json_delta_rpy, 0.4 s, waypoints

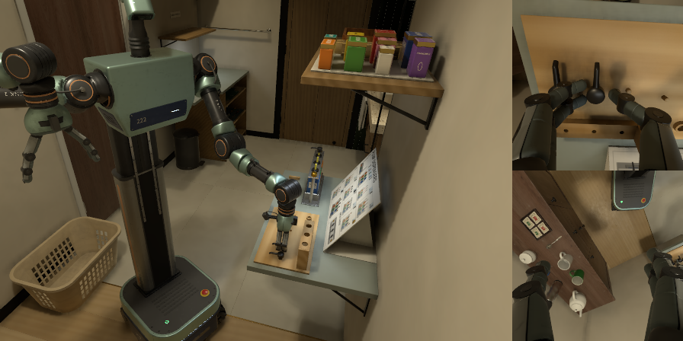R 331 -396 490, 0 0 -100, 0 100 0, 126, tips 0 -75 146, 12 74 147, -12 74 147. L 585 168 33, 0 0 -100, -46 89 0, 29, tips 0 24 145, 12 -23 146, -12 -22 146. Base. Camera 1116 -590 882, -58 64 -51, 73 68 3

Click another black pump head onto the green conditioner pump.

{"right": {"position": {"x": 0.1, "y": 0.0, "z": 0.0}}, "left": {"position": {"x": 1.3, "y": 1.3, "z": 0.0}, "grip": 0.19, "thumb": {"thumb_x": 0.0, "thumb_y": -4.0, "thumb_z": 0.0}, "index": {"index_x": 0.0, "index_y": 4.0, "index_z": 0.0}, "middle": {"middle_x": 0.0, "middle_y": 4.0, "middle_z": 0.0}}, "base": {"forward": -0.1, "left": 0.0, "turn_left": 0.0}}
